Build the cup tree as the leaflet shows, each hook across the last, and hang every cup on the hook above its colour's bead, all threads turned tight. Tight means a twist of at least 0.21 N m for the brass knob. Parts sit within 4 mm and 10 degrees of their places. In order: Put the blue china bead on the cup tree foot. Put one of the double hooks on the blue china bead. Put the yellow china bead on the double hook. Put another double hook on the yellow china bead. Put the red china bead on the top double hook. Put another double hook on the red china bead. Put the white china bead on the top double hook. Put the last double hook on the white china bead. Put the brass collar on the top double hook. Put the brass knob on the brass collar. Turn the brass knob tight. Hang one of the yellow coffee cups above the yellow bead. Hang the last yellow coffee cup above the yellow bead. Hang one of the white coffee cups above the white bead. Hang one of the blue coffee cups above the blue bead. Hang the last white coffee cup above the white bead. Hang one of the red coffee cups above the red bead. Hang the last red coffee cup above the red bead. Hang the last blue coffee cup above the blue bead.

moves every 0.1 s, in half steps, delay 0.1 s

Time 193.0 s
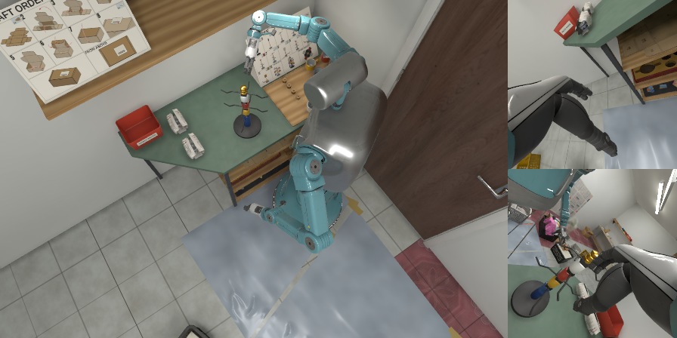C569 R481859517481595476478472407068t515505624i524588625m507588625e560834542 L489952360500600500589500454096t515512623i521394624m504394625e551859311

R500550500e488586486 L500550500e511550512
R502542499e487578487 L500542500e509546510
R502532499e485570488 L500532500e512538507
Re485552488 L500518500e512526504
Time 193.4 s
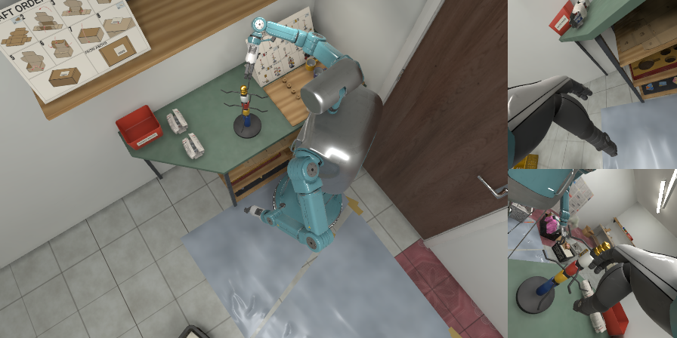C569 R481869517481595476478472407068t515505624i524588625m507588625e558851539 L489962360500600500589500454096t515512623i521394624m504394625e554869313

hold
L500500500
hold
hold
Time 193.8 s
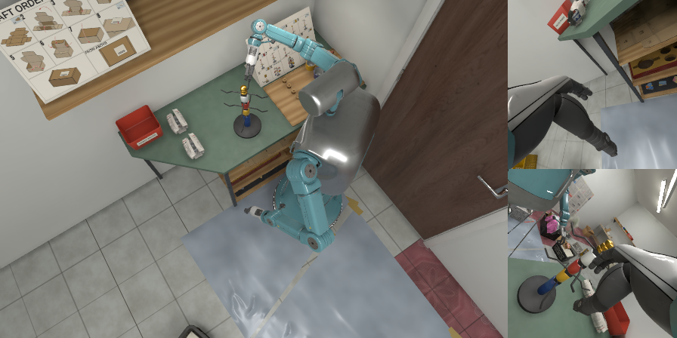C569 R481870517481595476478472407068t515505624i524588625m507588625e557854538 L488963360500600500589500454096t515512623i521394624m504394625e554870313

hold
R508490504503502501500
R518482512504504502500
R537490526504506502500
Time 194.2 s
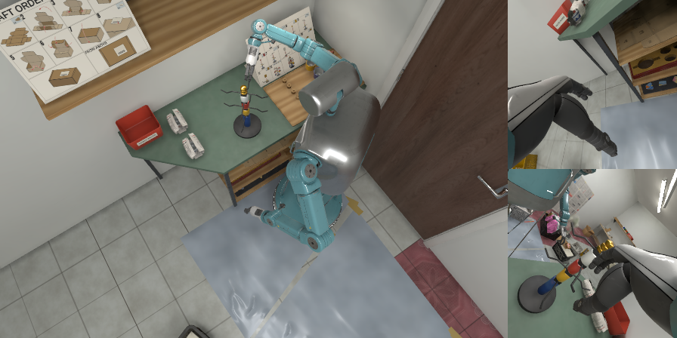C569 R482869518480595478477473406068t515505624i524588625m507588625e559854539 L488963360500600500589500454096t515512623i521394624m504394625e554870313

R557508539505508504500
R572528550505508504500
R580540555505508504500
R581548556504508502500
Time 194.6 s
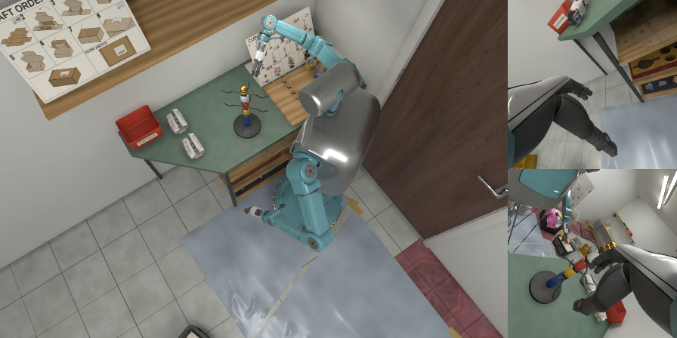C569 R495871527476596482472476407068t515505624i524588625m507588625e575856543 L488963360500600500589500454096t515512623i521394624m504394625e554870313

R581550556504506502500
R580552557506506501500
R578554556506506501500
R578556556506508501500
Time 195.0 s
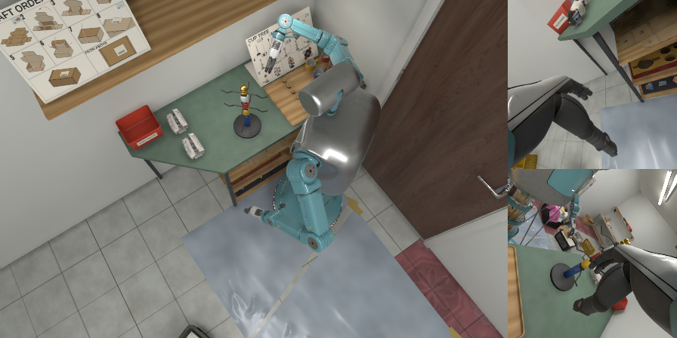C569 R511882539474596487468479408068t515505624i524588625m507588625e594857545 L488963360500600500589500454096t515512623i521394624m504394625e554870313

R578556556506508501500
R577556557508506502500
R577556557507506500500
R577556557509506499500
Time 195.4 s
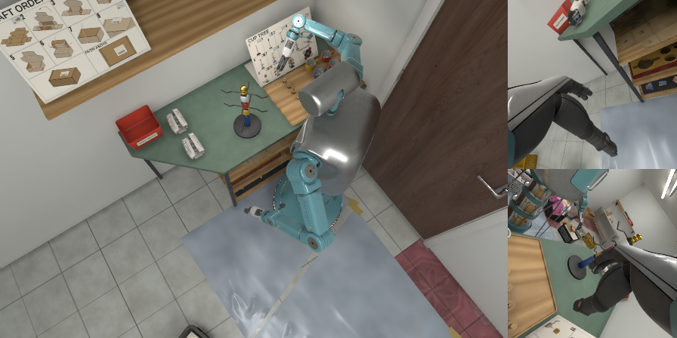C569 R527894551472596493464482409068t515505624i524588625m507588625e608854544 L488963360500600500589500454096t515512623i521394624m504394625e554870313

R577554557509508499500
R577554557509506499500
R577554557508506497500
R575554558509506496500
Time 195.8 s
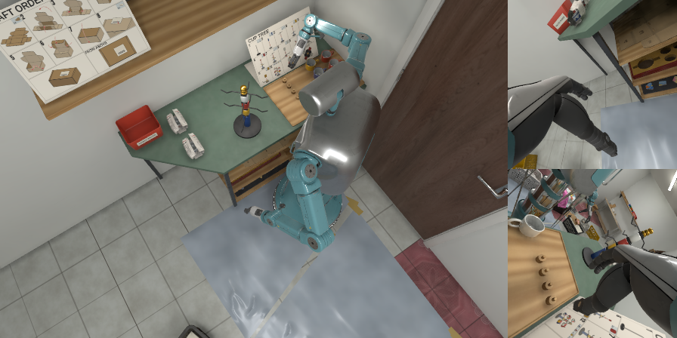C569 R544905563472596499459487410068t515505624i524588625m507588625e616852542 L488963360500600500589500454096t515512623i521394624m504394625e554870313

R575552558509506496500
R573552559509504496500
R570552557508504494500
R560552549508504494500
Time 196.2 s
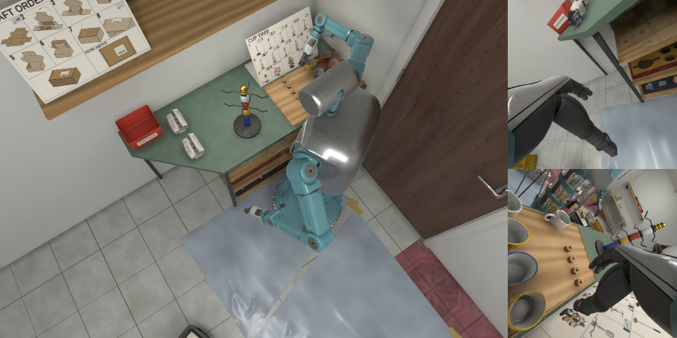C569 R559916576474596506456494411068t515505624i524588625m507588625e616854541 L488963360500600500589500454096t515512623i521394624m504394625e554870313

R547548538508502494500
R530540523507502496500
R513532513505502497500
R503520505
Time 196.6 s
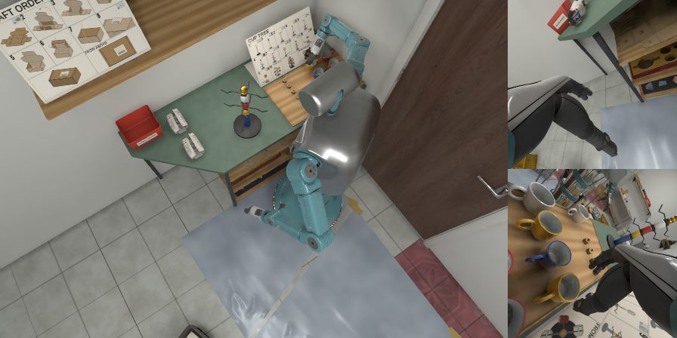C569 R568925583477597511454499411068t515505624i524588625m507588625e613857541 L488963360500600500589500454096t515512623i521394624m504394625e554870313

hold
hold
hold
R502510499
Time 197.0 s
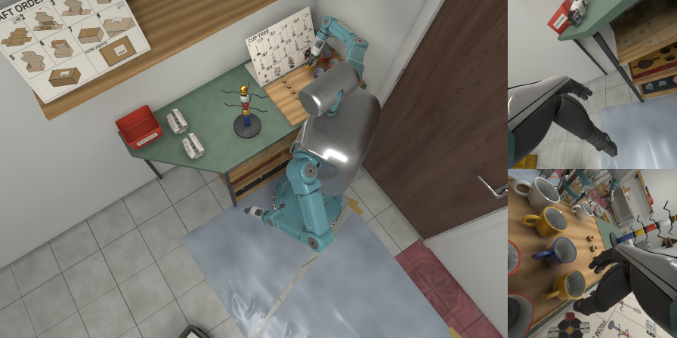C569 R568927583477597512454500411068t515505624i524588625m507588625e612857541 L488963360500600500589500454096t515512623i521394624m504394625e554870313

R503524498
R501536497
R499540498
R500534500
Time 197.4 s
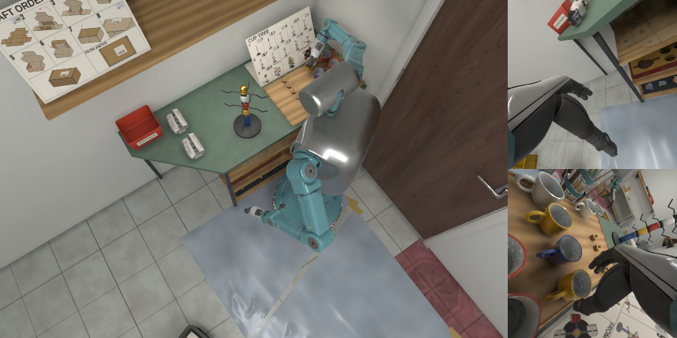C569 R568934583477597512454500411068t515505624i524588625m507588625e609860540 L488963360500600500589500454096t515512623i521394624m504394625e554870313

R500526500
R500514500
hold
hold
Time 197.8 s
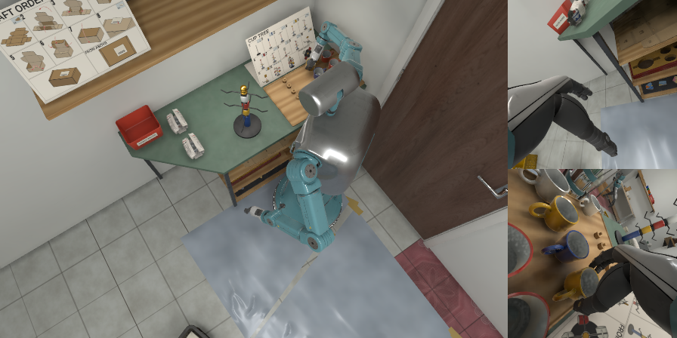C569 R568937583477597512454500411068t515505624i524588625m507588625e606862540 L488963360500600500589500454096t515512623i521394624m504394625e554870313

Rt500505500i500497500m500497500
Rt500507500i500494500m500495500
hold
Rt500506500i500495500m500495500
Ri500495500m500495500
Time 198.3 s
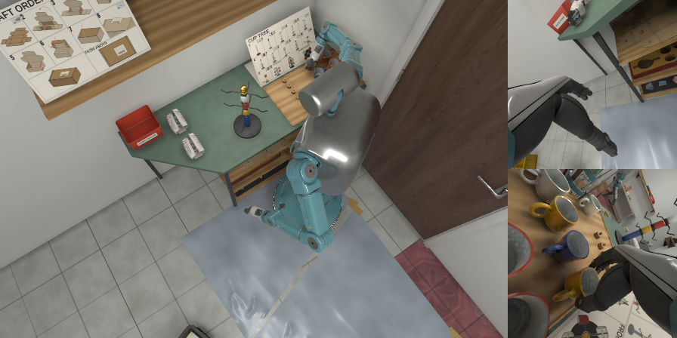C569 R568937583477597512454500411056t515512624i524583625m507583625e606862540 L488963360500600500589500454096t515512623i521394624m504394625e554870313

Rt500499500i500495500m500495500
Rt500499500i500499500m499500500
Rt500507500i500498500m500499500
Rt501515499i499496500m500496499
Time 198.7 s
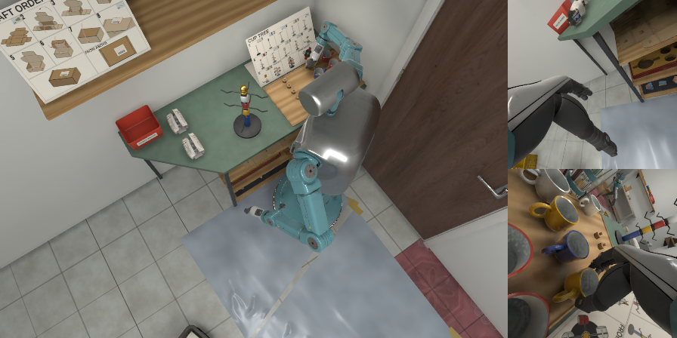C569 R568937583477597512454500411055t515511624i524581625m506581625e606862540 L488963360500600500589500454096t515512623i521394624m504394625e554870313

Rt501518498i499493500m500493499
hold
Rt501516498i499491499m500491499
hold
Ri499491499
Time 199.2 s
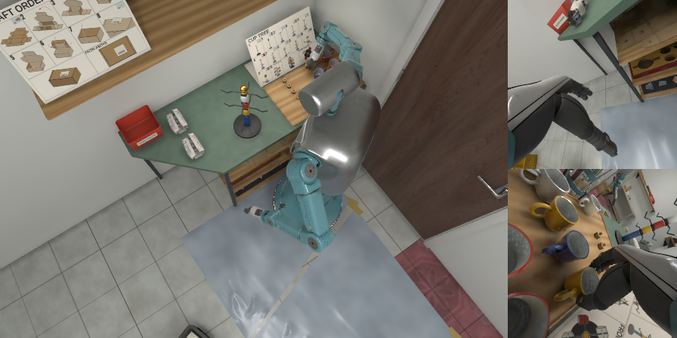C569 R568937583477597512454500411051t515514624i524581626m506580625e606862540 L488963360500600500589500454096t515512623i521394624m504394625e554870313

hold
hold
R500484500
R500466500
R500446500e542466505
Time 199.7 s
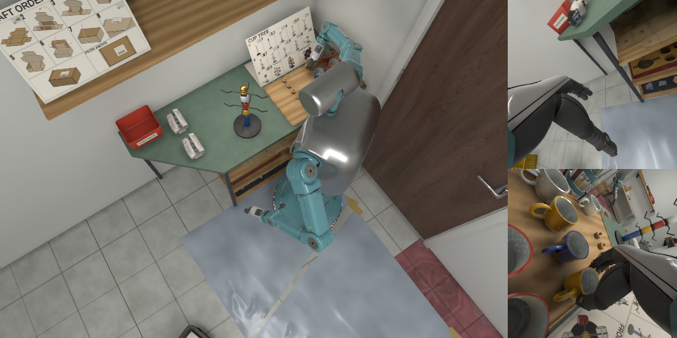C569 R568935583477597512454500411051t515514624i524580625m507580625e609861540 L488963360500600500589500454096t515512623i521394624m504394625e554870313

R500436500500502500500
R496432493496510493500
R489436488488520486500
R483446478485526481500
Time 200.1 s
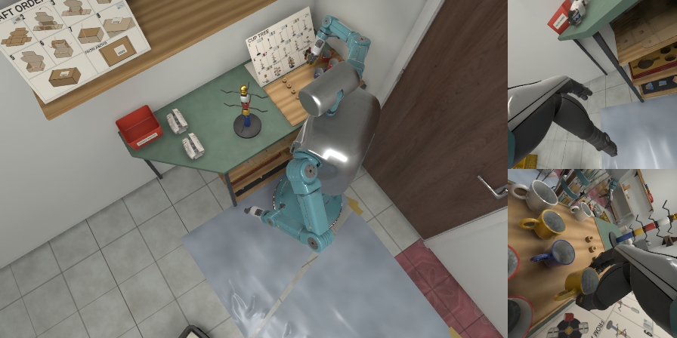C569 R568922582481598511449500414051t515514624i524580625m507580625e617852541 L488963360500600500589500454096t515512623i521394624m504394625e554870313

R479456468484528480500
R475466459482528481500
R473472456482530481500
R469478454484530480500
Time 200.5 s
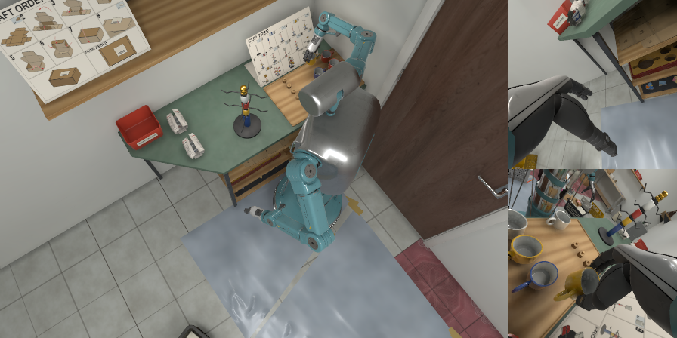C569 R564914575497600502433499426051t515514624i524580625m507580625e621845542 L488963360500600500589500454096t515512623i521394624m504394625e554870313

R469484451484530480500
R468486449484530480500e500476507
R469488446482530481500
R469490446482528481500
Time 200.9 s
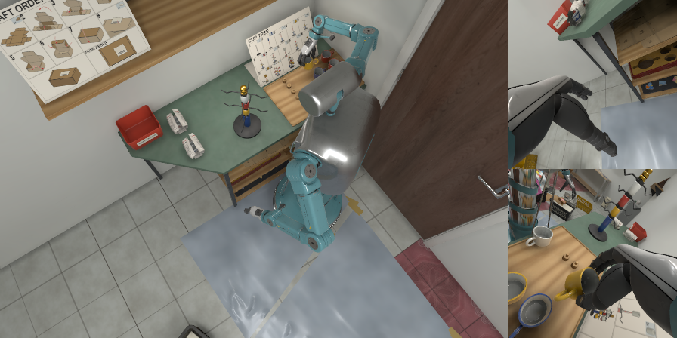C569 R558910564512599490419504442051t515514624i524580625m507580625e621840543 L488963360500600500589500454096t515512623i521394624m504394625e554870313

R470492448484528480500
R468492449484530480500
R469492446484530480500
R469492446484528480500
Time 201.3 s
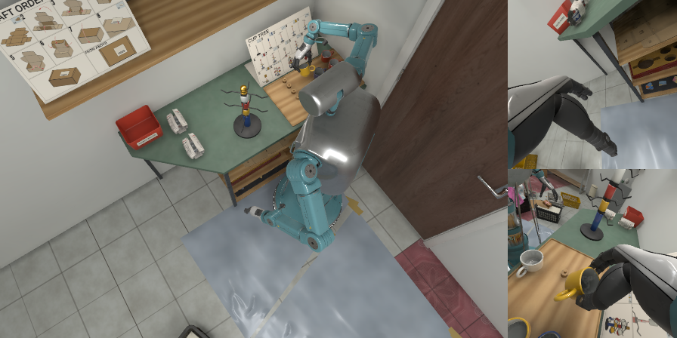C569 R552908552523594475409511459051t515514624i524580625m507580625e620839544 L488963360500600500589500454096t515512623i521394624m504394625e554870313

R470492448483528478500
R470492448481530479500
R470494445484530480500
R470494445484528480500
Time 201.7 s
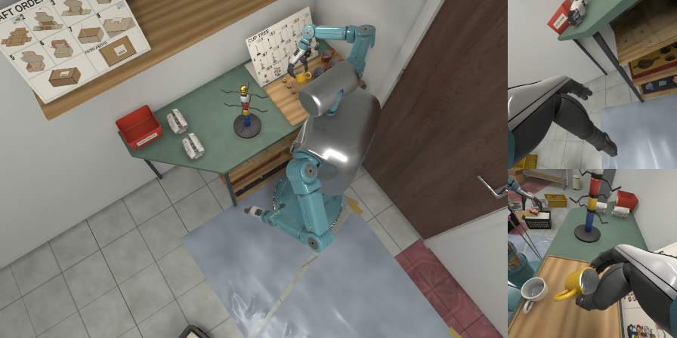C569 R546906540530586458405521476051t515514624i524580625m507580625e618842544 L488963360500600500589500454096t515512623i521394624m504394625e554870313

R470494445483528478500
R469494446483530478500
R468494445484530480500
R469494444484528480500
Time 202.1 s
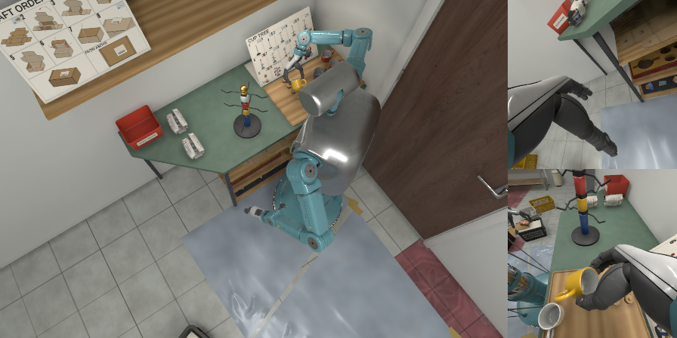C569 R540905528532575443407535493051t515514624i524580625m507580625e615848544 L488963360500600500589500454096t515512623i521394624m504394625e554870313

R468496442483528478500
R468496442484530477500
R467496440484530477500
R467496440484528477500
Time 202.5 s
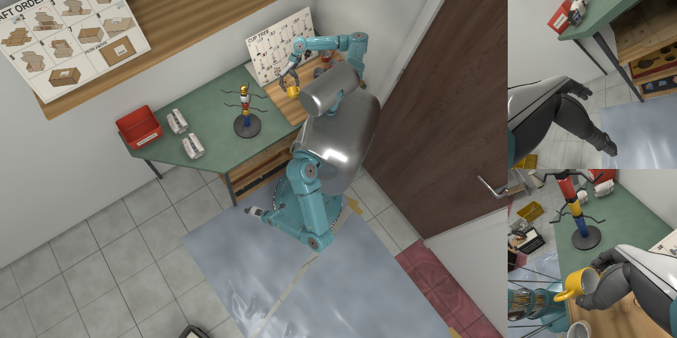C569 R533904515530563428413550507051t515514624i524580625m507580625e611853543 L488963360500600500589500454096t515512623i521394624m504394625e554870313

R464496440485528478500
R463498441485530478500
R461500442483530478500
R459500443483528478500
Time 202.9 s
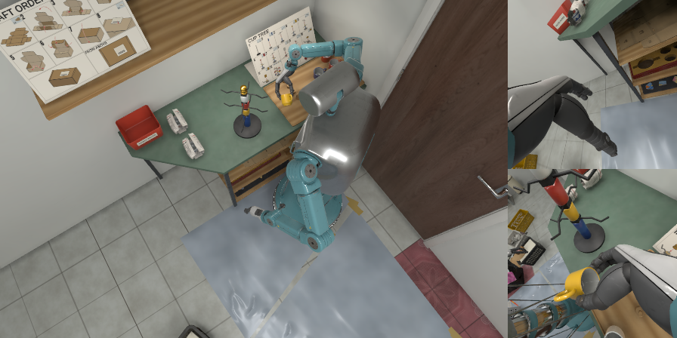C569 R526903502523550417425564517051t515514624i524580625m507580625e605861541 L488963360500600500589500454096t515512623i521394624m504394625e554870313

R456502445485528478500
R455506451487530477500
R455510458485528478500
R457512471487524480500
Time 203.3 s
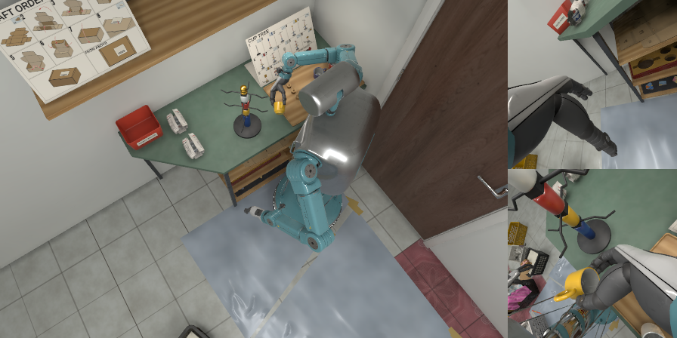C569 R516903491512537408441577524051t515514624i524580625m507580625e597868538 L488963360500600500589500454096t515512623i521394624m504394625e554870313

R458514485489522483500
R467514493492516488500
R476510500496510493500
R488506501498506497500
